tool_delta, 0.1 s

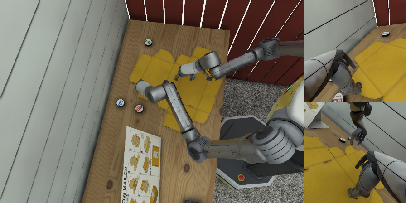R 91 1325 595, -11 99 -2, -99 -11 2, 46, tips 12 8 133, 16 93 134, 6 47 80, -11 44 72. L -127 1319 540, 6 99 15, 80 5 -60, 29, tips 14 -19 131, 17 -82 132, 7 -47 79, -11 -43 70. Base. Camera 1388, -7 94 33, 100 7 0

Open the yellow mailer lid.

R548475502508499485501t500500500i500500500m500500500r499500500 L496490499491496485506t499504496i499496495m500500501r500500501 B500500500
